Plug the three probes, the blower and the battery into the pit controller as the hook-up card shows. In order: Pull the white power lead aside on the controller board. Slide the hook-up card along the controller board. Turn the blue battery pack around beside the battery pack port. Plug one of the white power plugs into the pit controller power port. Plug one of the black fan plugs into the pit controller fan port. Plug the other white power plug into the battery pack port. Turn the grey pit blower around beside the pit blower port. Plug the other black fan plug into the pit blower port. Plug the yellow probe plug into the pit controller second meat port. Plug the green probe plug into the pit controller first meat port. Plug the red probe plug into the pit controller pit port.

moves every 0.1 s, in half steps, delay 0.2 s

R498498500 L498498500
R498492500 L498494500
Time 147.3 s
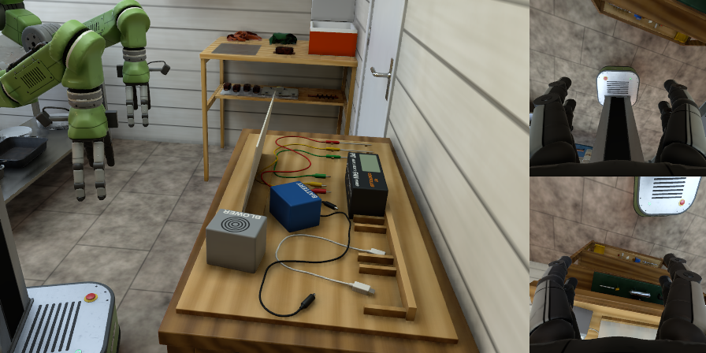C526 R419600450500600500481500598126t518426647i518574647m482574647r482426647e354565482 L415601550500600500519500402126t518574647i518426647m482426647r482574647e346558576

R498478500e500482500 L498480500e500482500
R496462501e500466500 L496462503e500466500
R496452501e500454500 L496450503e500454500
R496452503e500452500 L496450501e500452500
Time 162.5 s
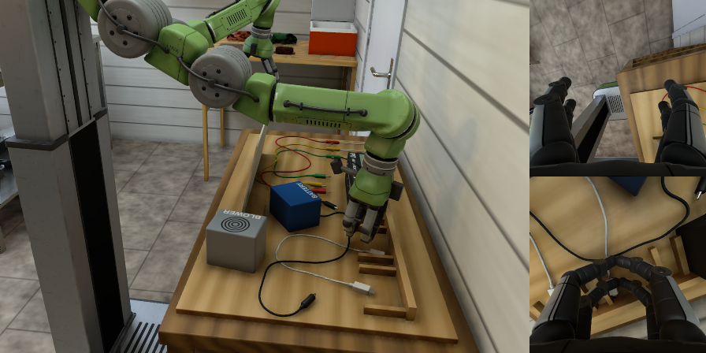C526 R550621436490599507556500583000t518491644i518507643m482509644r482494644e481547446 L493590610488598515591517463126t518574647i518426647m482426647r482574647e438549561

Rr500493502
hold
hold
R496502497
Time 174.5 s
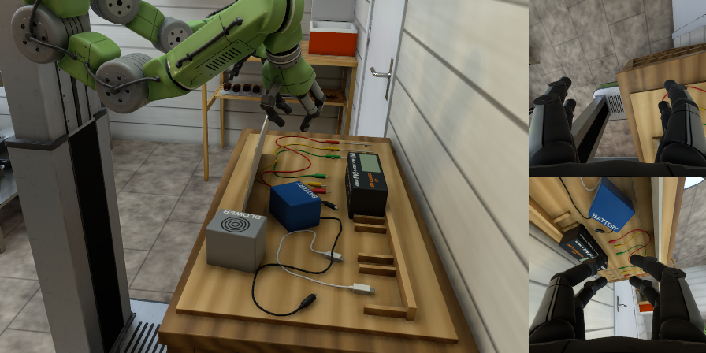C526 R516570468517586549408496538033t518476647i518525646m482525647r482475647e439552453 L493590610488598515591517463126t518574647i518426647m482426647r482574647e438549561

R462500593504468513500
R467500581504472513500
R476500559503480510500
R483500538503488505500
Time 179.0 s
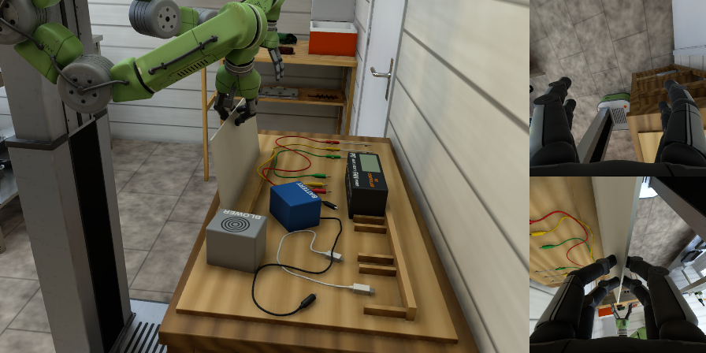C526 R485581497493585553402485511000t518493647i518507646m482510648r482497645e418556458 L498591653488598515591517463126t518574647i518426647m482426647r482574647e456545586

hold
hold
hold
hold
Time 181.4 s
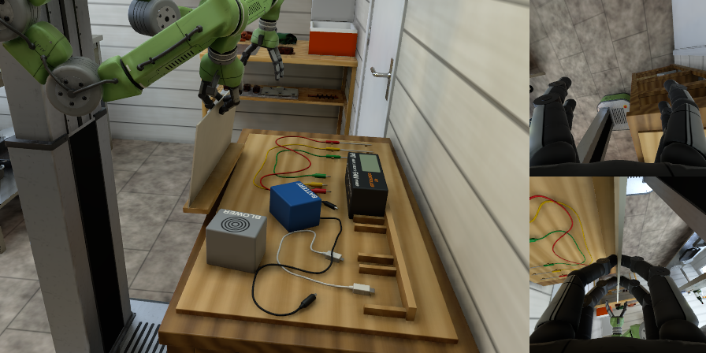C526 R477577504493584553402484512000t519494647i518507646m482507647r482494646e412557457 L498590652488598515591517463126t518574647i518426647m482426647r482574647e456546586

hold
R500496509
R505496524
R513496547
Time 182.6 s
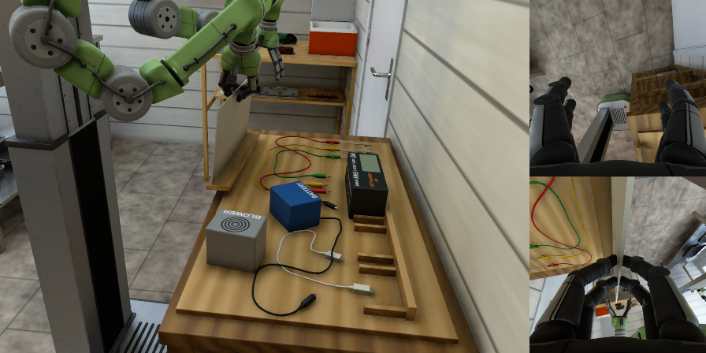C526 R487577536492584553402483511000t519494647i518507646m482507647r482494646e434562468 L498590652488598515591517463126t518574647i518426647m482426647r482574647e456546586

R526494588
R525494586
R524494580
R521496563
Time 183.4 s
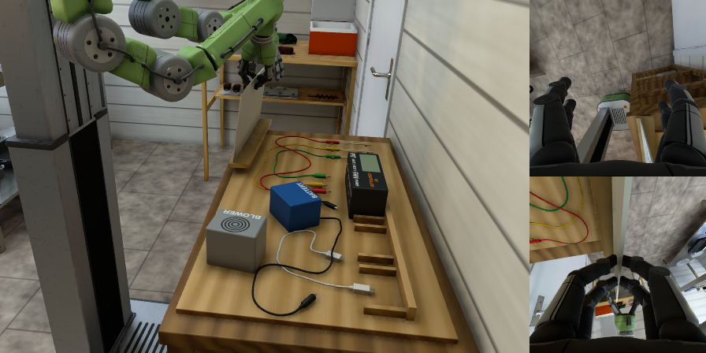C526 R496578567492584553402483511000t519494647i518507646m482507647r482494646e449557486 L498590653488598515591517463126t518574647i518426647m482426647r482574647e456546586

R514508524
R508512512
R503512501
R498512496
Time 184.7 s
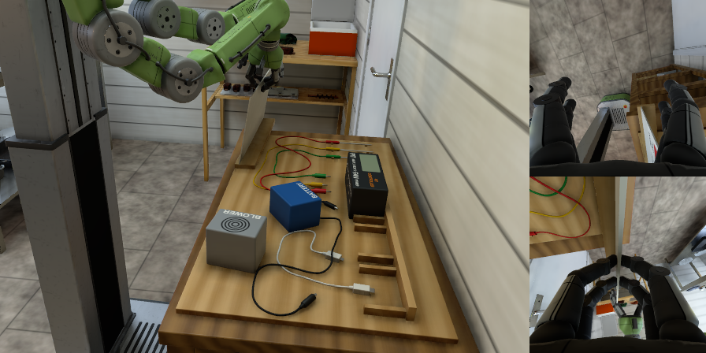C526 R500582573493584554402484512000t519494647i518507646m482506647r482493646e452559490 L498590652488598515591517463126t518574647i518426647m482426647r482574647e456546586

R506446490497502499500t500499499i500501499m500501499r500499499
R509448473497506499500t499499499i500501499m500502499r500499499
R509470451495510498500t500498499i500503500m500503500r500497500
R511490423490516498500t500491500i500509501m500509501r500491501
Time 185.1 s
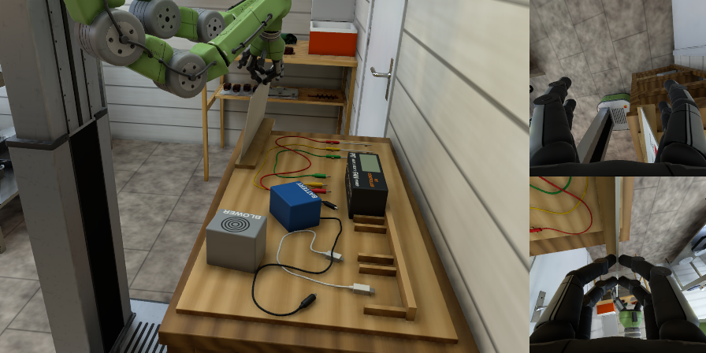C526 R502574571494585553402484514001t519492647i518509645m482508646r482492646e455556491 L498590653488598515591517463126t518574647i518426647m482426647r482574647e456546586

R514500403487520497500t500486500i500514501m500513500r500486501
R518504393486522498500t500483500i500518501m500517500r500482501
R519504390486524498500t500483500i500520500m500519500r500481500
R516506389484524499500t500483500i500520500m500519500r500481500
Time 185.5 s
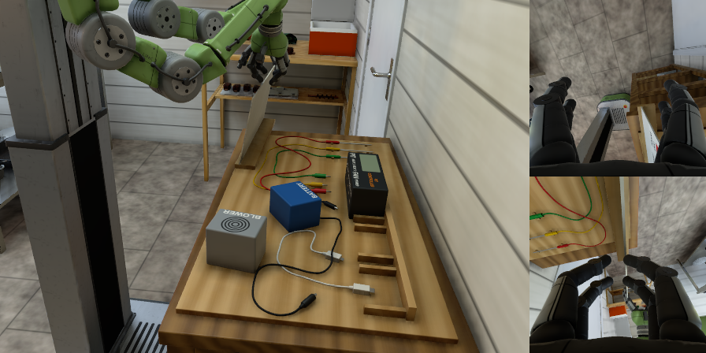C526 R505573553502588547405488527027t519478647i518521647m482520647r482479647e452559484 L498590652488598515591517463126t518574647i518426647m482426647r482574647e456546586

R516506389484524499500t500482500i500520500m500519500r500481500
R518506388484524499500t500482500i500519500m500519500r500481500e487502464
R519506390484522499500t500482500i500519500m500519500r500481500
R519506390482522500500t500483500i500519500m500519500r500481500
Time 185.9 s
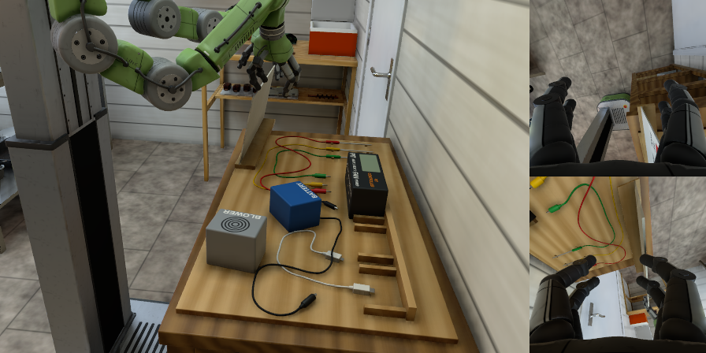C526 R510574530510592537411492544073t519456647i518545647m482542647r482457647e448560475 L498590652488598515591517463126t518574647i518426647m482426647r482574647e456546586

R518506388483522502500t500485500i500518499m500518499r500482499
R519510390483524502500t500489499i500511499r500489499
R518518393484524504500t500492499i500504499r500494499
R516532398483524506500
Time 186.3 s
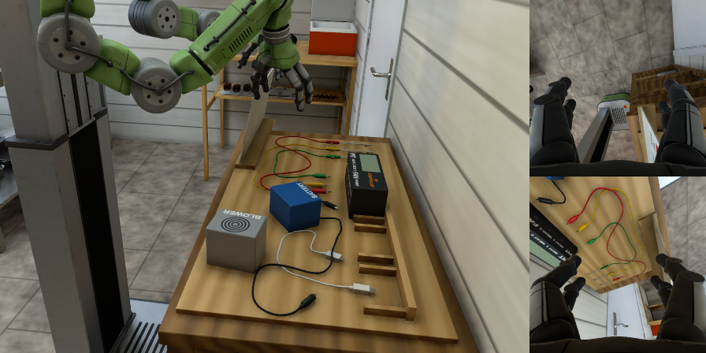C526 R514575505515596524420498560115t519436647i518567647m482565647r482435647e445558469 L498590652488598515591517463126t518574647i518426647m482426647r482574647e456546586

R513546402484526508500t500499500m500501500
R513558406485526510500
R511564410486528512500
R511566410487528513500
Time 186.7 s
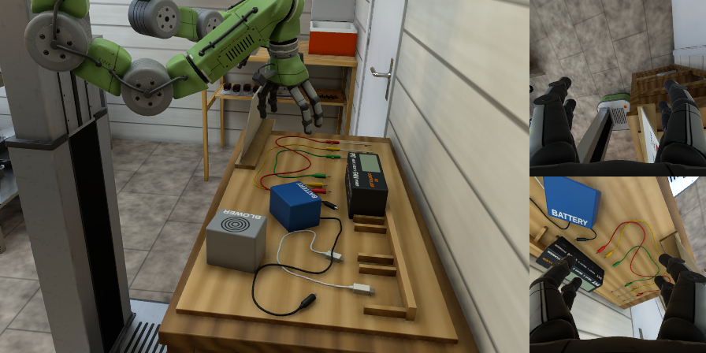C526 R517584487513598513431499572117t519433646i518566646m482566646r482434646e443559464 L498590652488598515591517463126t518574647i518426647m482426647r482574647e456546586

R511566411488528513500
R511562419490524512500
R509552428492522511500
R505536448493516508500
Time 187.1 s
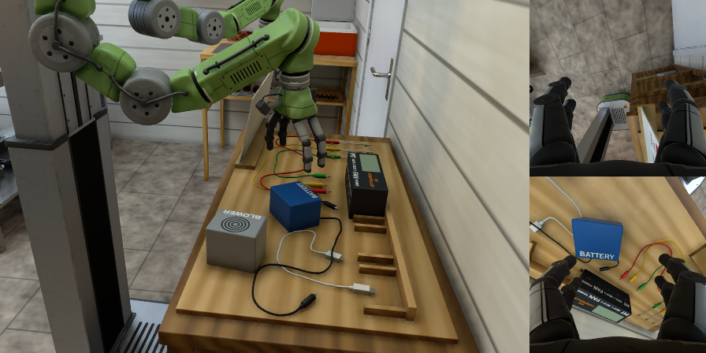C526 R520597469505600504446499584117t519434646i518566646m482566646r482434646e445562461 L498590652488598515591517463126t518574647i518426647m482426647r482574647e456546586

R504522467496510504500
R499510485
hold
R497498499e494460501
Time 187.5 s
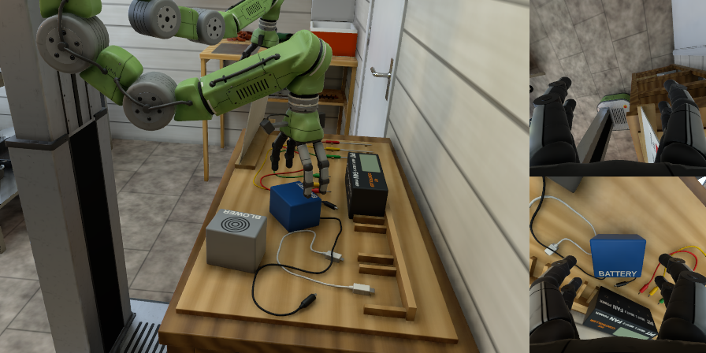C526 R521603462500600501453500588117t519434646i518566646m482566646r482434646e447563459 L498590652488598515591517463126t518574647i518426647m482426647r482574647e456546586

hold
hold
R499506498t500506500i500494500m500495500r500505500
R497516499
R497532499500502500500i500494500m500495500r500505500
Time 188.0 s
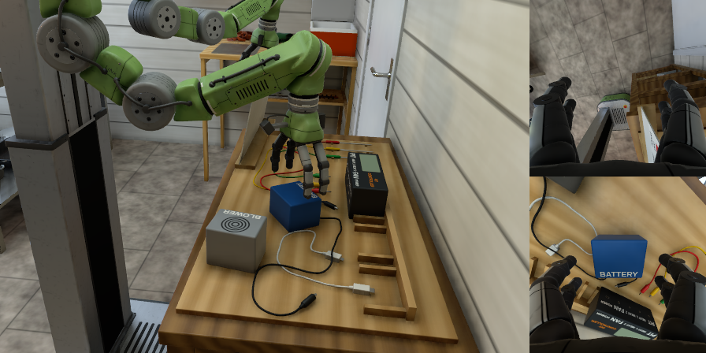C526 R521603462500600500453500588116t519434646i518566646m482566646r482434646e447564459 L498590652488598515591517463126t518574647i518426647m482426647r482574647e456546586

R496544500498504501500t500502500m500497500r500503500
R496550500t500500501i500494501m500495501r500505501
R497548499500502500500t500507502i500485502m500485502r500515502
R496538497t499500500i500500501m500499500r500501500
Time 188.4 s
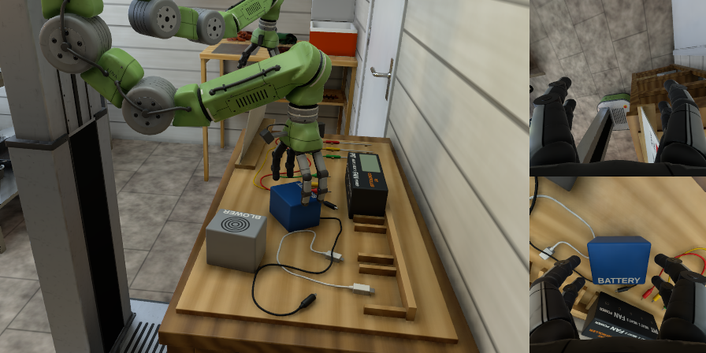C526 R521611462500600500455500589104t519440646i518560646m482560646r482440646e446567459 L498590652488598515591517463126t518574647i518426647m482426647r482574647e456546586

R496524497500502500500t500500499i500504499m500503499r500497499
Rt500497499i500506499m500506499r500494499
R497504499r500496499
Ri500501500m500501500r500499500
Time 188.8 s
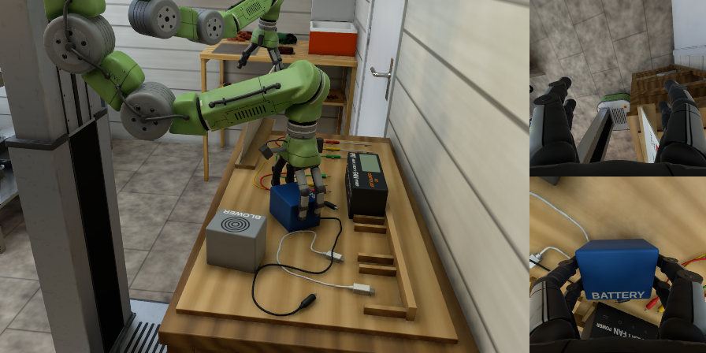C526 R521618462499600500456500590100t518441647i518558647m482557647r482443647e445569459 L498590652488598515591517463126t518574647i518426647m482426647r482574647e456546586

hold
Rt500505500i500497500m500497500r500503500
Rt500506500i500495500m500495500r500505500
Ri500495500m500495500r500505500
Rt500501500i500495500m500495500r500505500
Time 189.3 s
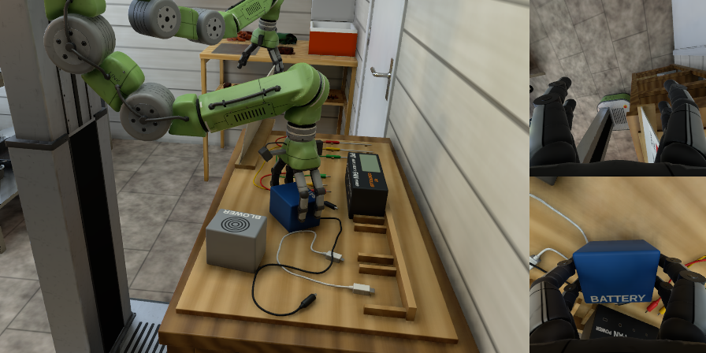C526 R521618462499600500456500590098t519444647i518558647m482557647r482443646e445569459 L498590652488598515591517463126t518574647i518426647m482426647r482574647e456546586

Rt500497500i500495500m500495500r500506500
Ri500499500m500499500r500501500
Rt500508501i500486501m500486501r500515501
Rt500520500i500471499m500471499r500530499
Rt500528499i500460495m500460495r500542495
hold
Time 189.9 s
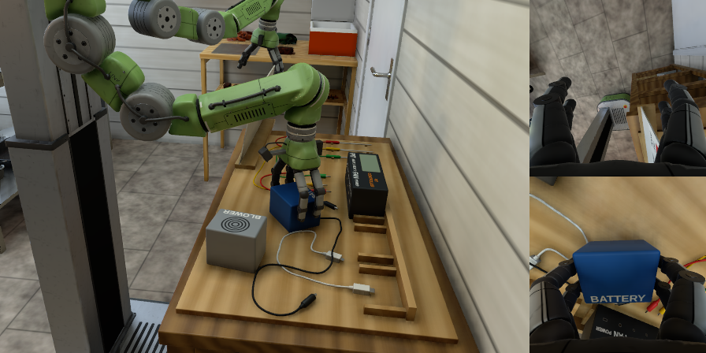C526 R521618462499600500456500590092t519445647i518553647m482553647r482446646e445569459 L498590652488598515591517463126t518574647i518426647m482426647r482574647e456546586

Rm500461495
Ri500461495
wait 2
R499496498
R499488498
R499476498501500497500
R498456496501498497500
R499446494501492497500
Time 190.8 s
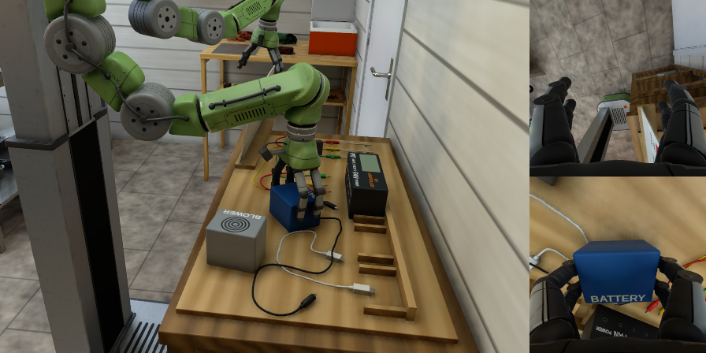C526 R521617462499600500456500590090t519447647i518552647m482552647r482447647e445569459 L498590652488598515591517463126t518574647i518426647m482426647r482574647e456546586

R506448490502480499500
R512462483500466500500
R520472477500452500500
R524478472500442500500
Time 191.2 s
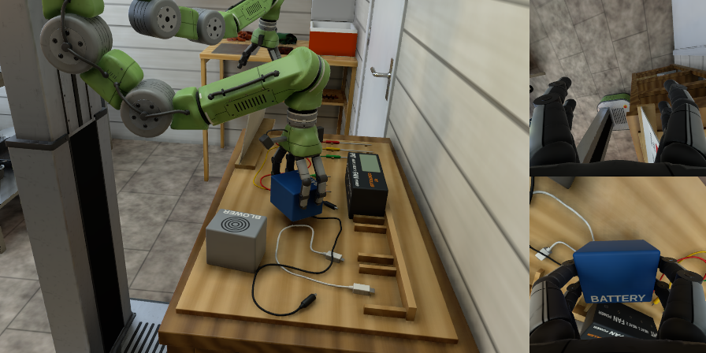C526 R521608461500600501447500585090t519447647i518552647m482552647r482447647e447565459 L498590652488598515591517463126t518574647i518426647m482426647r482574647e456546586

R528476470500438500500
R528474470499438498500
R526474471499436498500
R525476474500436500500
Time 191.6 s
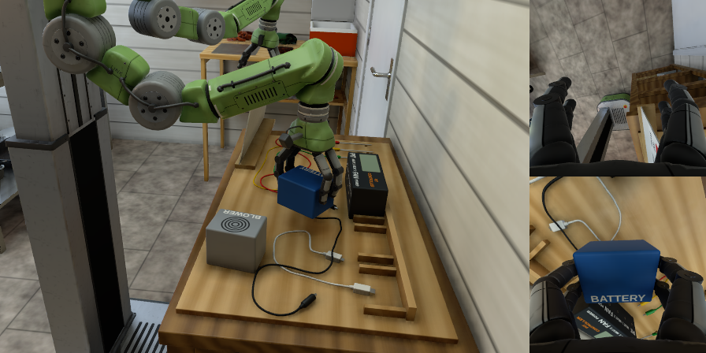C526 R527605455500600500418499557090t519447647i518552647m482552647r482447647e453560457 L498590652488598515591517463126t518574647i518426647m482426647r482574647e456546586

R528474475500436500500
R528474475502436499500
R529474477501436497500
R529474477499436498500
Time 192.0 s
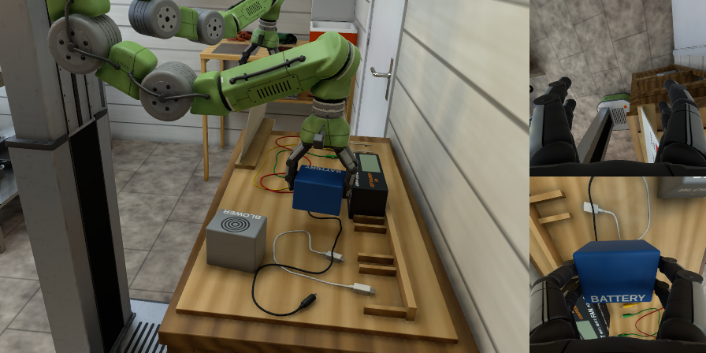C526 R533600450499600500401499514090t519447647i518552647m482552647r482447647e459555455 L498590652488598515591517463126t518574647i518426647m482426647r482574647e456546586

R527474478499436498500
R526474480500436500500
R527474482500436500500
R525474483500436500500
